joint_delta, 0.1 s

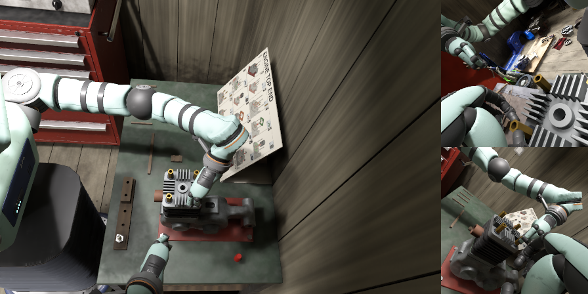R joints 71 80 -28 112 138 -78 5, 475 -186 1081, 7 20 -98, 36 91 21, 14, tips 14 20 91, 14 58 92, 6 36 62. L joints 99 22 -38 51 146 -123 -19, 556 -36 1046, -2 -4 -100, 44 89 -5, 3, tips 14 -28 90, 17 -49 93, 5 -38 53. Torso joints 178. Base. Camera 512 -331 1797, 12 51 -85, 99 -2 13

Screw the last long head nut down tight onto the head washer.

R498501501500500500498499t500500500i500500500m500500500 L439581486711312710701501t500501500i500498500m500500500 B500500500
